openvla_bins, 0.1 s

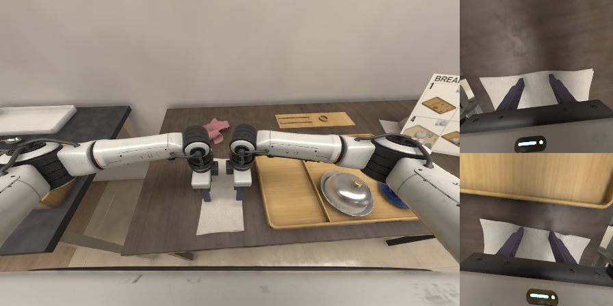R 34 129 571, 0 62 79, 2 78 -62, 68. L -81 133 567, -1 62 79, -3 -79 62, 68. Base. Head 0 52. Camera 1361, 0 -62 -78

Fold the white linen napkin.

128 129 129 128 128 128 135 128 128 128 128 128 128 135 128 128 128 128 128
